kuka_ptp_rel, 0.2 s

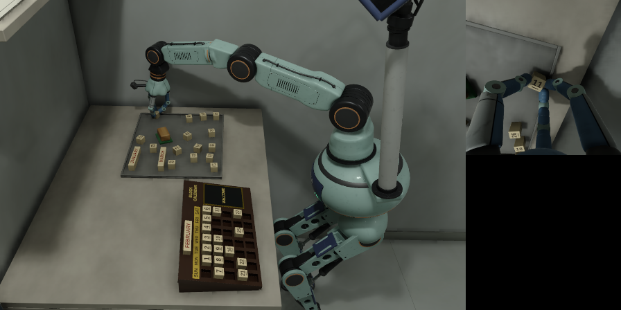R joints 29 63 31 5 71 80, 618 -353 35, 11 -6 -99, -34 -94 2, 19, tips 0 -30 148, 9 6 147, -9 6 147. Torso joints 198. Base. Camera 443 1186 960, -7 -80 -60, -100 7 2

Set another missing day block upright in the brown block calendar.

GRIP(4.1)
SET_thumb({thumb_x 0.0, thumb_y 1.2, thumb_z 0.0})
SET_index({index_x -1.3, index_y -1.1, index_z -0.7})
SET_middle({middle_x 0.5, middle_y -1.9, middle_z -0.9})
